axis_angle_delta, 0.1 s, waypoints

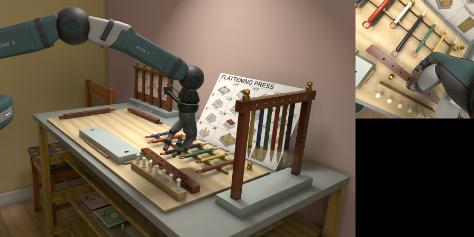R 644 138 76, -56 -32 -76, 65 40 -65, 14, tips 15 26 124, 15 68 125, 6 43 74. Base. Camera 654 -841 462, 1 96 -28, 100 1 5

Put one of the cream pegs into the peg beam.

position: -2.2 -0.3 1.1; rotation: 0.20 -0.91 -0.35 11.3; gripper: 1.0; thumb: 0.0 0.3 0.0; index: -0.1 -0.3 0.0; middle: 0.0 0.0 0.0
base: 0.0 0.0 0.0
